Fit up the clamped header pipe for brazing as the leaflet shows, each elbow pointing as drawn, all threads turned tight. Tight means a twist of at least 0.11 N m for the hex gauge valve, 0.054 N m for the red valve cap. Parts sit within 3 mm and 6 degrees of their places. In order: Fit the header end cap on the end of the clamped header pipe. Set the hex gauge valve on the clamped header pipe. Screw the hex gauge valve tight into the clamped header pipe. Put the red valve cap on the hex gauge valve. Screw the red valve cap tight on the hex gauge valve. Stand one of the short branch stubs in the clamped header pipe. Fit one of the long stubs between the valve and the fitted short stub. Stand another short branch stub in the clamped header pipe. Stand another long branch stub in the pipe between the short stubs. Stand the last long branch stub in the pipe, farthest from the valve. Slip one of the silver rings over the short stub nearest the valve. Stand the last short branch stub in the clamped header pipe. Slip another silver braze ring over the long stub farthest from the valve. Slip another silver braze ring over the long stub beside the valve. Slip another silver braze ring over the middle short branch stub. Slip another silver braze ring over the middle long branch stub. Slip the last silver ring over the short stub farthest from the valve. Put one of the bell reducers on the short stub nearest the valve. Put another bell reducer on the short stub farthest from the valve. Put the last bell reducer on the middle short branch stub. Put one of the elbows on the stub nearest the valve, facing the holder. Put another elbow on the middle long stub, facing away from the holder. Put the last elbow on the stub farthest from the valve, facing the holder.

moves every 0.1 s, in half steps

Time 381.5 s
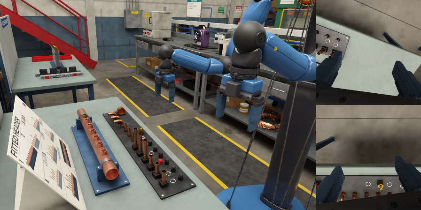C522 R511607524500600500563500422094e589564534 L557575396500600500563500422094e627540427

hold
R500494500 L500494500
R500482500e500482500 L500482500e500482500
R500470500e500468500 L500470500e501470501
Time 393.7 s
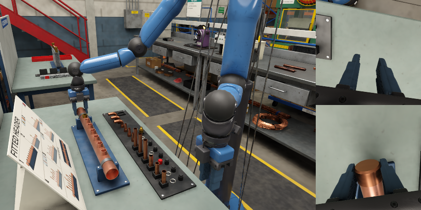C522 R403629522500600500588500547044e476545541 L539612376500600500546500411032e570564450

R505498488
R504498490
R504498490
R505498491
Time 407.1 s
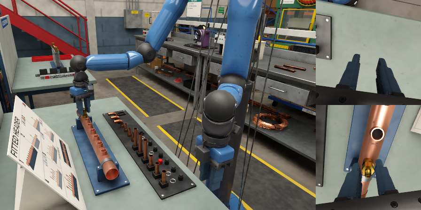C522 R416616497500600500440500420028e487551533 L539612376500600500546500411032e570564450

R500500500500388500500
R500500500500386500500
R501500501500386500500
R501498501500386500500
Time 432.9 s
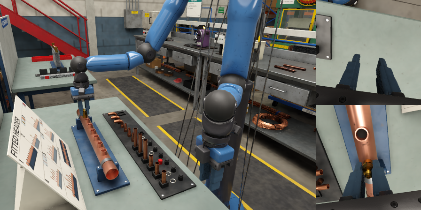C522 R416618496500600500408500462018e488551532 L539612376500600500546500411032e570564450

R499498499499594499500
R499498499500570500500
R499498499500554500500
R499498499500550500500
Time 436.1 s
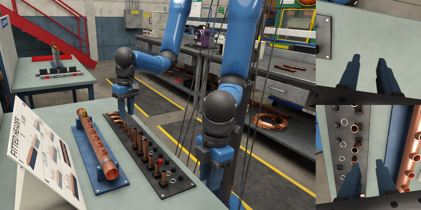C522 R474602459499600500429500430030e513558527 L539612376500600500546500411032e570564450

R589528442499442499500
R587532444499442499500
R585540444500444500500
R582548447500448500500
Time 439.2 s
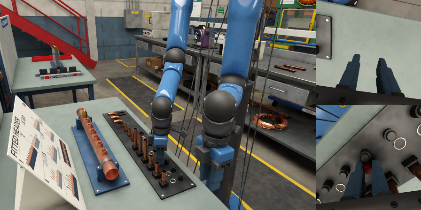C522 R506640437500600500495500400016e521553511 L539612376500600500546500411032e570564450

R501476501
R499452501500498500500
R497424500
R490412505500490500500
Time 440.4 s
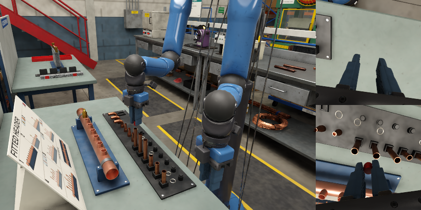C522 R481607454500600499578499438016e516559526 L539612376500600500546500411032e569564450

R415496556501408501500
R415500556501408501500
R415502556501408501500
R414502555500408500500
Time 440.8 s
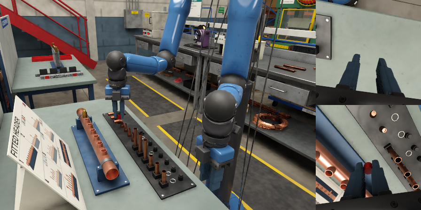C522 R463606466501600500600499504016e510558529 L539612376500600500546500411032e570564450

R415502553499408501500
R417502554500406503500
R415504556500404503500
R413504556500404500500
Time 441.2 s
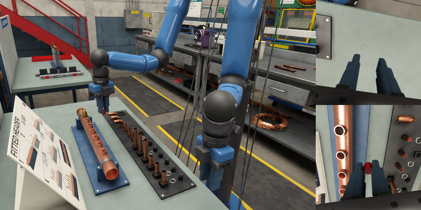C522 R441607480500600500567500575016e502557531 L539612376500600500546500411032e570564450

R411504558500404500500
R415502556500406503500
R425502548500416503500
R439502539501432501500
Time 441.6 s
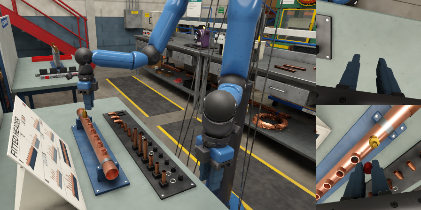C522 R425608491500600500510500599016e492553532 L539612376500600500546500411032e570564450

R459500528500452500500
R477500517499470501500
R491500508
hold
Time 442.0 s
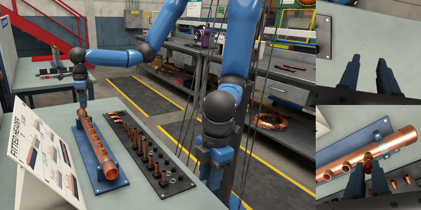C522 R416608497500600500478500598016e488551533 L539612376500600500546500411032e570564450

R500498500500500500500
hold
R500500500
R500504500
R500508500
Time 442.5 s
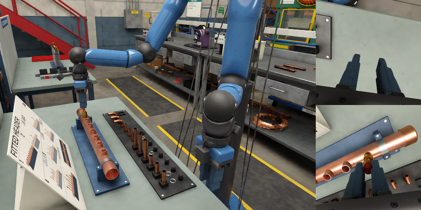C522 R416608497500600500478500598016e488551533 L539612376500600500546500411032e570564450

R500510500
R501510499
R501510499
R501508501
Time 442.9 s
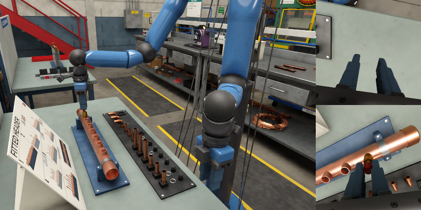C522 R416611497500600500478500598016e488551533 L539612376500600500546500411032e570564450

hold
hold
R500504500500546500500
R500504500500592500500
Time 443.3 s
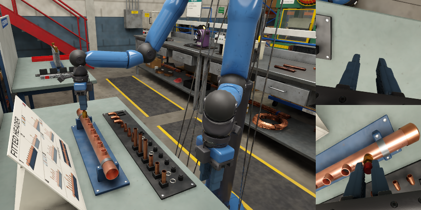C522 R416611497500600500483500599016e488551533 L539612376500600500546500411032e570564450

R500504500500606500500
R500504500500608500500
R500504500500608500500
R500504500500608500500
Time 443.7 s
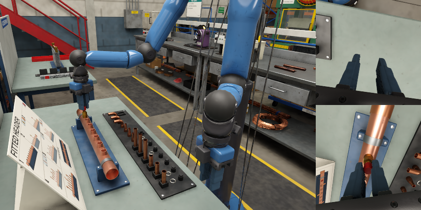C522 R416611497500600500567500574016e488551533 L539612376500600500546500411032e570564450

R500504500499610499500
R500504500499610499500
R500504500500608500500
R500504500500608500500
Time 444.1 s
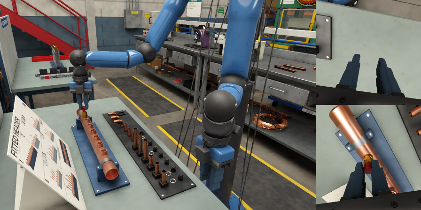C522 R416611497500600500600500501016e488551533 L539612376500600500546500411032e570564450

R500504500500610500500
R500504500500610500500
R500504500500608500500
R500504500500608500500
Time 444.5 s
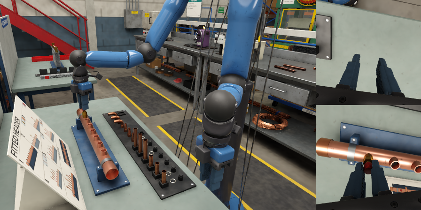C522 R416611497500600500568500427016e488551533 L539612376500600500546500411032e570564450

R500504500500608500500
R500504500500610500500
R500502500500610500500
R500502500500608500500
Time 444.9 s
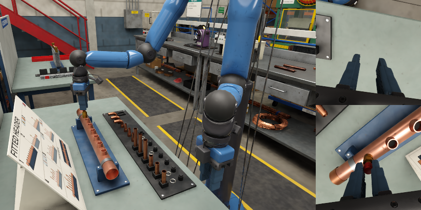C522 R416611497500600500502500400016e488551533 L539612376500600500546500411032e570564450

R500502500500608500500
R500502500500608500500
R500502500500608500500
R500502500500608500500
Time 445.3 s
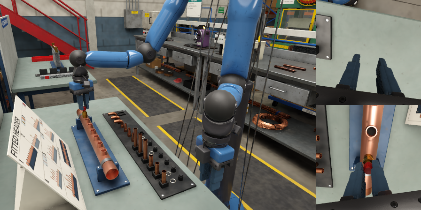C522 R416611497500600500421500438016e488551533 L539612376500600500546500411032e570564450

R500502500500608500500
R500502500500608500500
R500502500500608500500
R500500500500608500500
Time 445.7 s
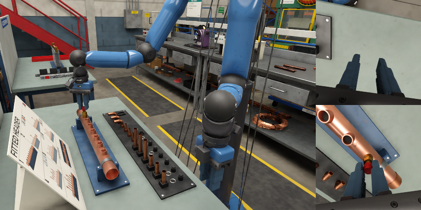C522 R416611497500600500401500516016e488551533 L539612376500600500546500411032e570564450

R500500500500608500500
R500500500500600500500
R500500500500562500500
hold
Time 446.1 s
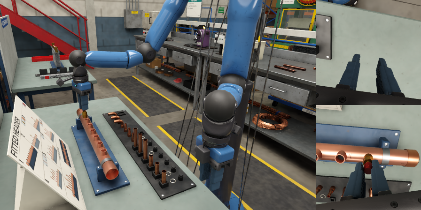C522 R416611497500600500433500575016e488551533 L539612376500600500546500411032e570564450

hold
R500500500500500500500
hold
R500500500500500500510
R500500500500500500509
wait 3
